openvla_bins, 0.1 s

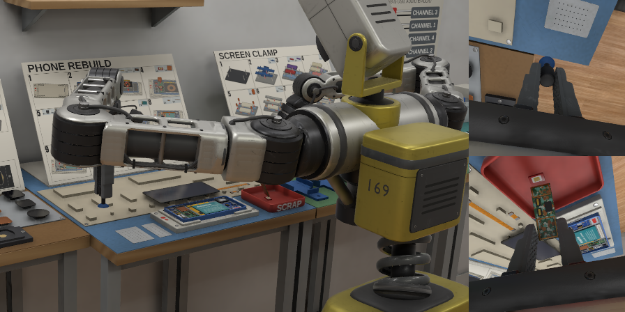R 66 28 1769, -49 87 11, 32 29 -90, 25. L -254 65 1514, -6 96 29, 60 26 -75, 16. Base. Camera 602, 6 -96 -28

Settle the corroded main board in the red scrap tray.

130 133 124 141 126 99 44 128 128 128 128 128 128 0 128 128 128
